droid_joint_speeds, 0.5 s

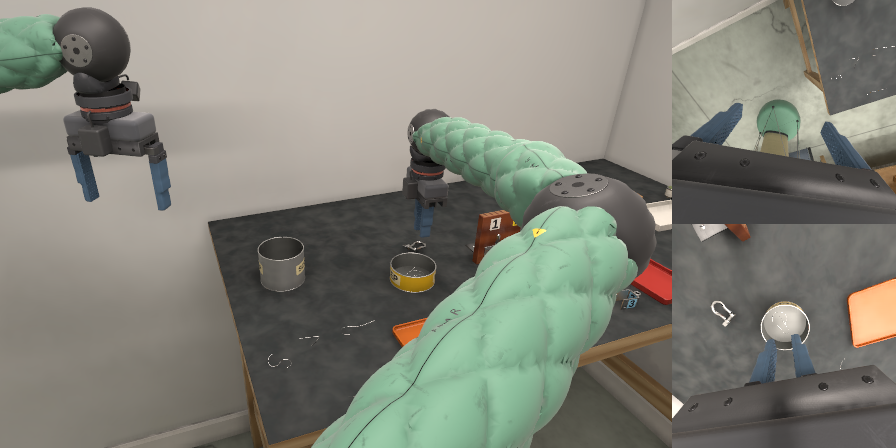R joints 103 33 -112 61 -73 82 -92, 1009 -327 131, 0 0 -100, -89 -45 0, 22. L joints 112 39 -89 115 112 -97 77, 636 79 329, 0 0 -100, 0 -100 0, 110. Torso joints 604. Camera 83 -378 631, 85 22 -47, 25 -97 -1

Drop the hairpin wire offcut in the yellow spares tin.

[0.01, 0.00, 0.00, 0.00, 0.00, 0.01, 0.00, 0.80, 0.00, 0.00, 0.00, 0.00, 0.00, 0.00, 0.00, 0.00, 0.000]
